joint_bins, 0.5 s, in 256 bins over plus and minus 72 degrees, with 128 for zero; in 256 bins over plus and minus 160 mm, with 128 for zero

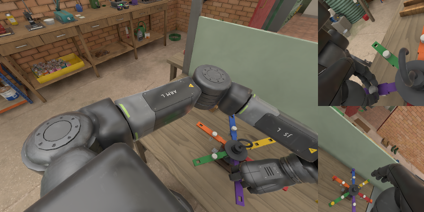R joints 118 53 -61 98 -94 111 -137, 414 -286 510, 0 0 -100, 100 0 0, 96, tips 15 -12 123, 21 106 124, 4 106 125, -13 107 122, -28 104 102. L joints 87 -8 -99 77 -68 109 48, 316 -54 114, 3 3 -100, 75 -66 0, 10, tips 15 -34 124, 24 -57 124, 6 -60 124, -10 -43 56, -22 -42 51. Torso joints 321. Base. Head 45 48. Camera 56 54 590, 46 47 -75, 71 -71 -2

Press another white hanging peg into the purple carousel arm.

128 128 128 128 128 128 128 255 128 128 128 128 128 128 128 128 128 128 128 128 128 128 128 130 131 132 128 133 131 126 0 128 128 128 128 128 128 128 128 128 128 128 128 128 128 128 128 128 128 128 128 128
